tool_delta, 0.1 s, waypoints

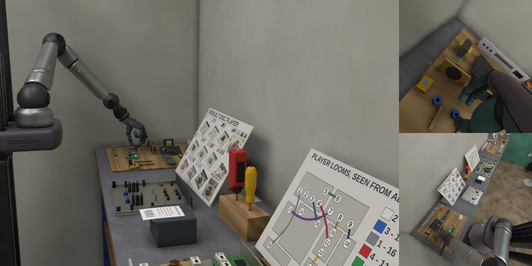R -301 497 2089, 0 100 0, 96 0 27, 24, tips 15 27 125, 24 66 125, 6 66 125, -10 40 66, -22 39 59. Base. Camera 1368, 0 21 98, 100 -1 0

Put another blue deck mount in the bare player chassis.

R498500500500500500501t500500500i500501500m500501500r500500500l500500500 B500500500
